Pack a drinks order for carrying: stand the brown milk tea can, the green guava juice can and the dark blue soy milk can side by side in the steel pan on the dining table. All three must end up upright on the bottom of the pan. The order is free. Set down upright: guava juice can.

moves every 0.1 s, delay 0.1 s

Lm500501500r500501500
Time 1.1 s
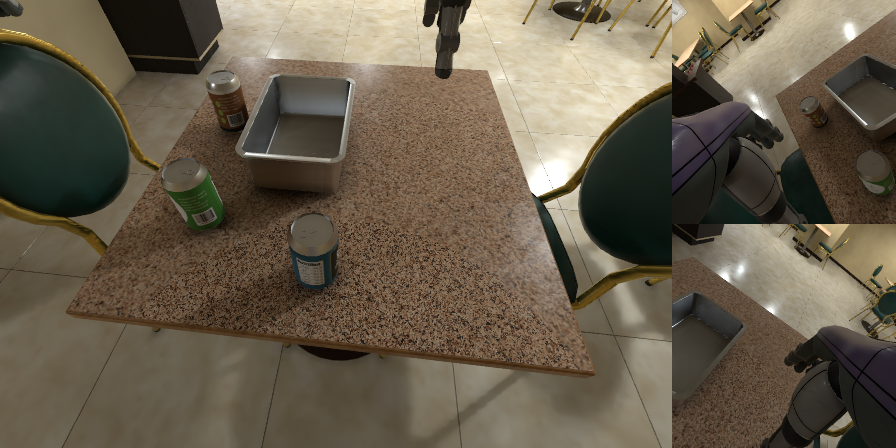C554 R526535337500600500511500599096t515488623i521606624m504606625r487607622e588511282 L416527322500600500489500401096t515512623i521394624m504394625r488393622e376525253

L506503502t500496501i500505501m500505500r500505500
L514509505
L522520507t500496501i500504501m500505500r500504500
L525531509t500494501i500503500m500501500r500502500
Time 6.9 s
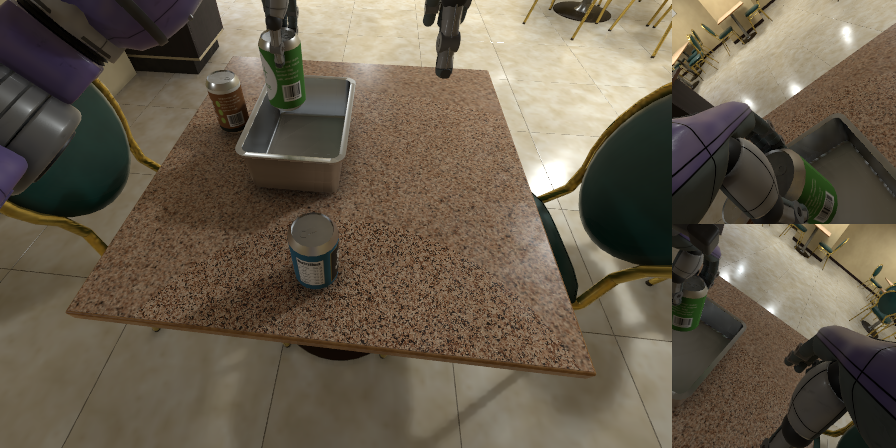C554 R526535337500600500512500599096t515488623i521606624m504606625r487607622e588511282 L478555378500600500488500401054t515488625i521421625m504417626r487423621e429536303

L501511499
L502524499
L501538499
L500542500e494519494
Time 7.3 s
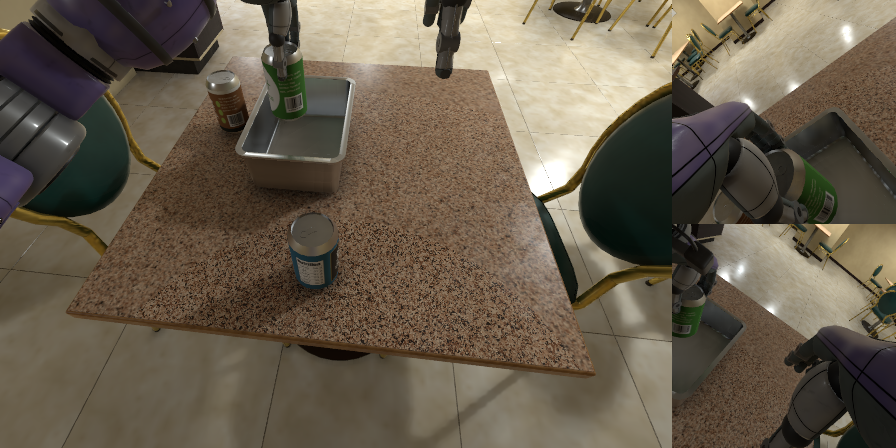C554 R526535337500600500512500599096t515488623i521606624m504606625r487607622e588511282 L479561378500600500488500401054t515488625i521421625m504417626r487423621e428539302

L500540500
L500533500
L500523500
L500516499
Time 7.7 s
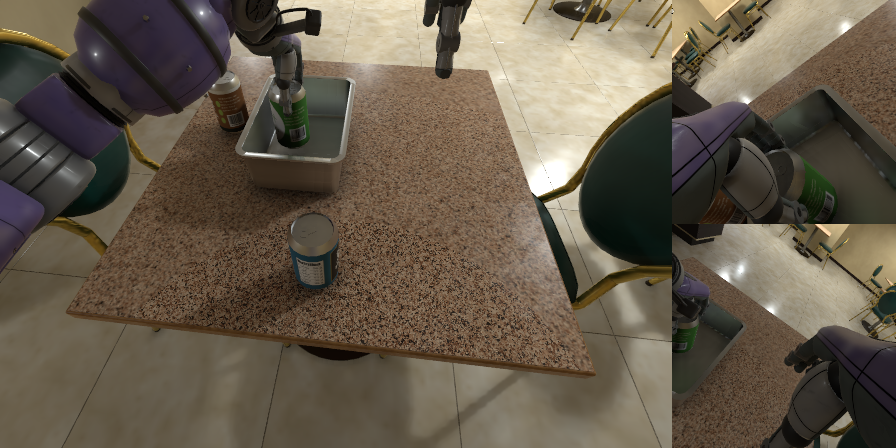C554 R526535337500600500512500599096t515488623i521606624m504606625r487607622e588511282 L479577378500600500488500401054t515488625i521421625m504417626r487423621e426547300

L500507499
hold
L500499500
hold
L500500500t500474495i499515497m501510498r501504500
L500501500t500491500i500505500m500503500r500501500
L500502500t500501500i500499500m500499500r500499500
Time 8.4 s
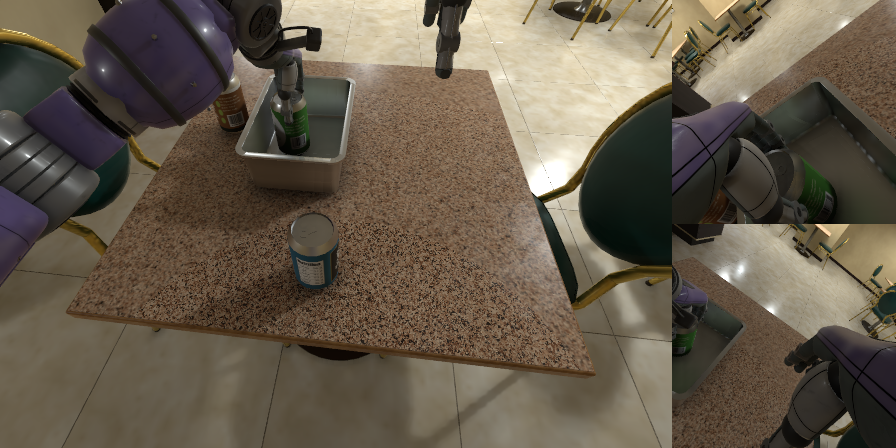C554 R526535337500600500512500599096t515488623i521606624m504606625r487607622e588511282 L479580378500600500488500401054t515489624i521421625m504417626r487423622e426549299

Lt500501500i500498500r500498500
Lt500501500i500498500m500498500r500498500
Lt500501500i500498500m500498500r500497500
Lt500506500i500495500m500494500r500493500
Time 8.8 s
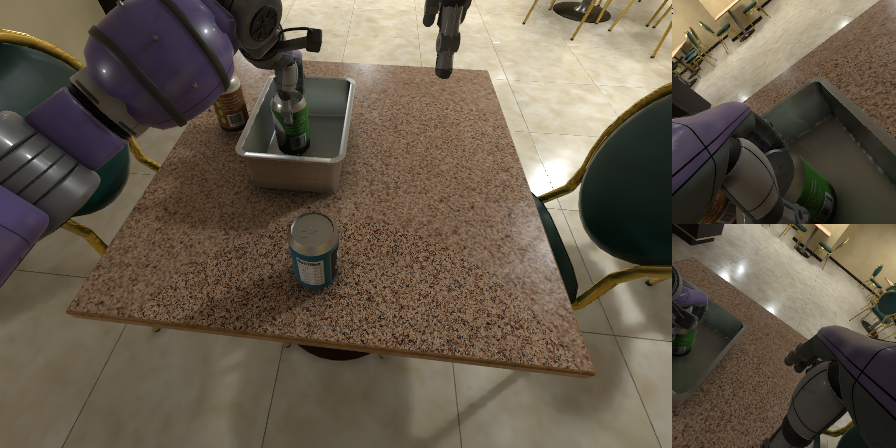C554 R526535337500600500512500599096t515488623i521606624m504606625r487607622e588511282 L479581378500600500488500401059t515491625i521419626m504415626r487421622e426550299

Lt500509500i500490500m500490500r500487500
Lt500507500m500493500
Lt500503500m500498500
L500497500t500503500i500495500m500498500r500494500
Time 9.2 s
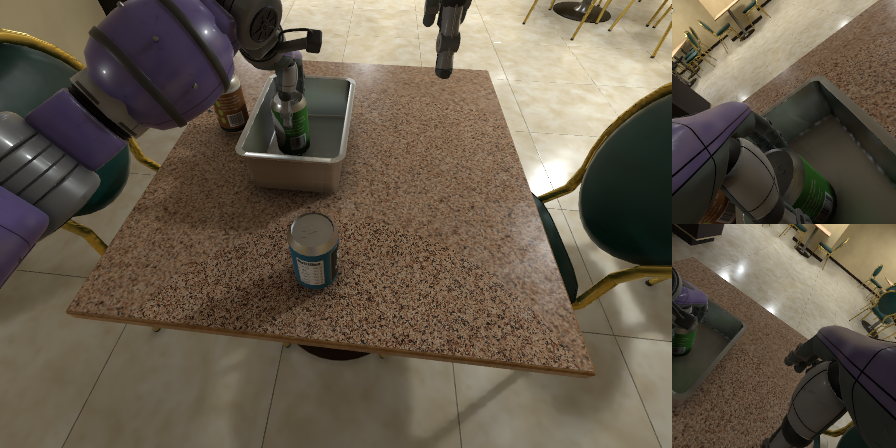C554 R526535337500600500512500599096t515488623i521606624m504606625r487607622e588511282 L479581378500600500488500401075t515499625i521410626m504407626r487410622e426550299

L500487500t500507500i500491500m500493500r500491500
L499476501
L492466504
L483465509500499500500
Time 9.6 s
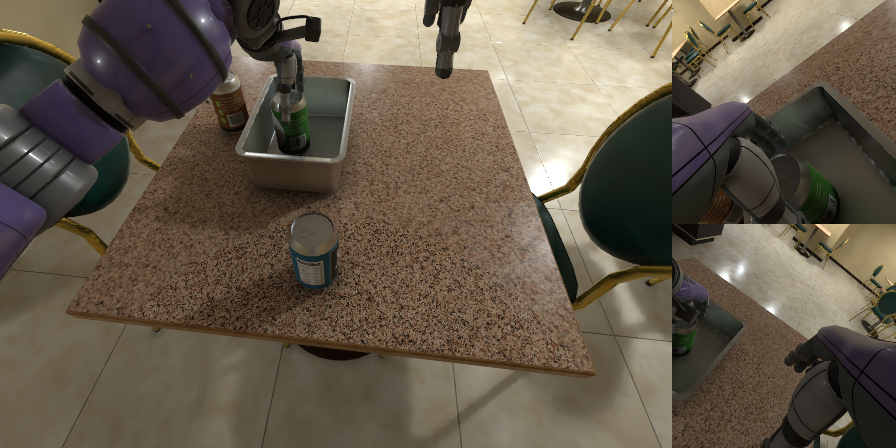C554 R526535337500600500512500599096t515488623i521606624m504606625r487607622e588511282 L479576378500600500488500401089t515505625i521401626m504401626r487401622e426547300

L470475516500497500500
L460487522500497500500
L456496525500497500500e492487500
L455499525500496500500
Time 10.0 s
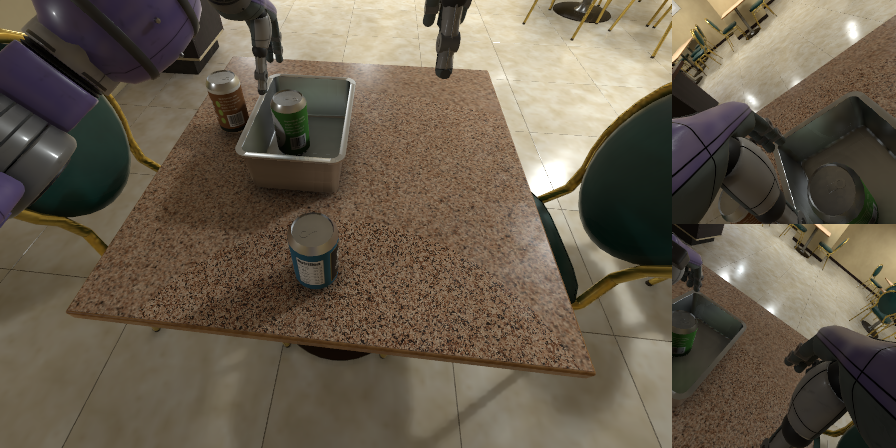C554 R526535337500600500512500599096t515488623i521606624m504606625r487607622e588511282 L468566384500600500491500400092t515506625i521400626m504400626r487399622e424541301

L457502524500496500500
L460504522501497500500
L468506518501498500500
L477505512
